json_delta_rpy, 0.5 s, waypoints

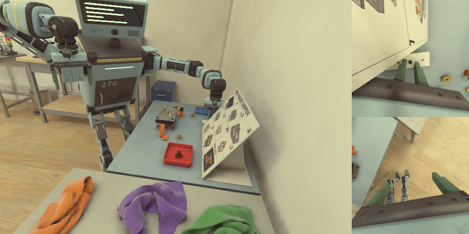R 407 -288 293, 0 0 -100, 0 -100 0, 110. L 596 384 46, 0 0 -100, -91 -42 0, 20. Base. Camera 1218 -418 531, -69 57 -45, 61 79 7

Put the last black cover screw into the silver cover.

{"right": {"position": {"x": 0.0, "y": 0.1, "z": 0.0}}, "left": {"position": {"x": 0.6, "y": 0.9, "z": -13.7}, "rotation": {"roll": 0.0, "pitch": 0.0, "yaw": -0.1}}, "base": {"forward": 0.0, "left": -0.2, "turn_left": 0.0}}
